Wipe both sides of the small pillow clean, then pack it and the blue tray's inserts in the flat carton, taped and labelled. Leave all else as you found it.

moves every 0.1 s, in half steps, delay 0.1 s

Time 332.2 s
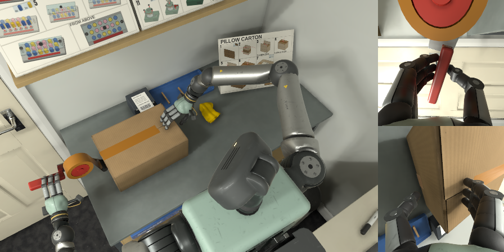C556 R488778444451582471430443457088t500446645i523552647m500552647r477552646e589687435 L371772369460497592492600499017t500519644i523488646m500484646r477481646e413718255

hold
L505496501
hold
Re492496502 L505498501e500504504
Re489492502 Le501502506
R503502498e488490503 L504496500e504500507
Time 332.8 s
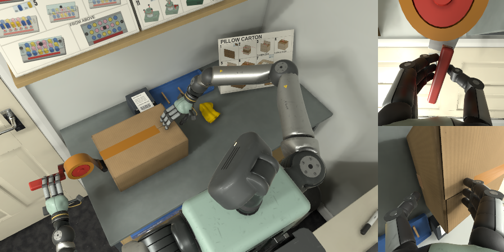C556 R488778444451582471430443457088t500446645i523552647m500552647r477552646e589687436 L371773370460497592492600499017t500519644i523488646m500484646r477481646e413718256

Re488488503 Le505500509
Ri500499500e486484504 Le506498510
Re485486502 Le506500510
R503500501e487486501 Le506500510
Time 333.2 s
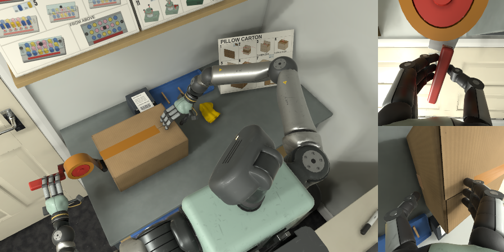C556 R488779444451582471430443457088t500446645i523552647m500552647r477553646e588683436 L371773370461497592492600499017t500519644i523488646m500484646r477481646e414717257

Re487490501 Le506498510
Re488490500 L504494500e508498509
R503498498 Le506500506
hold
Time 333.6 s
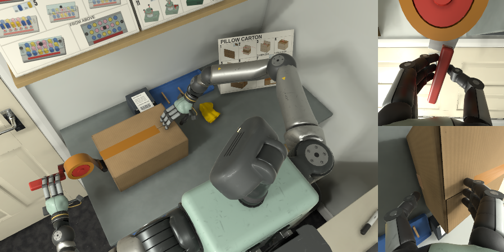C556 R488779444451582471430443457088t500446645i523552647m500552647r477553646e586681436 L371773370461497592492600499017t500519644i523488646m500484646r477481646e415716259

hold
Ri500499500
hold
hold
L497496495504500495500
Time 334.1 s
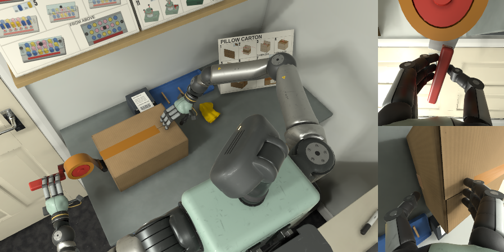C556 R488779444451582471430443457088t500446645i523552646m500552647r477553646e586680437 L372773370461497592492600499017t500519644i523488646m500484646r477481646e415716259

Rm500499500 L487500489505500492500
L470504481506500490500
L459502473507500489500
L454478469508500490500
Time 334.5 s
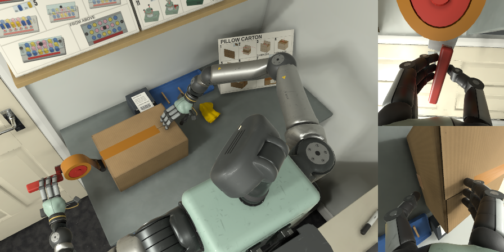C556 R488779444451582471430443457088t500446645i523552646m500552647r477553646e586680437 L368774367461497592496600501017t500519644i523487646m500484646r477481646e415716259

L454448469505500492500
Ri500499500m500499500 L459412473501500497500
R504494500 L476396484500500500500
R503482501 L507400503501500502500
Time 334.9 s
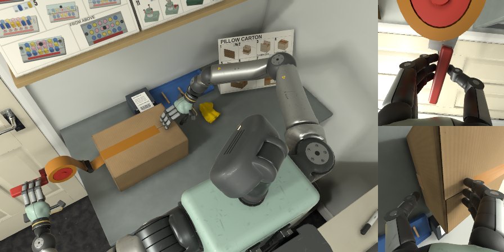C556 R488778444451582471430443457088t500446645i523552646m500552647r477553646e586680437 L357764361461497592500600504017t500519644i523487646m500484646r477481646e414708257

R503470498 L542418524499502503500
R511464487499502505500 L577438547499504503500
R522468471494504513500i500501500m500501500 L602452562501504502500
R542490442488508523500e591526500 L615458571501504502500
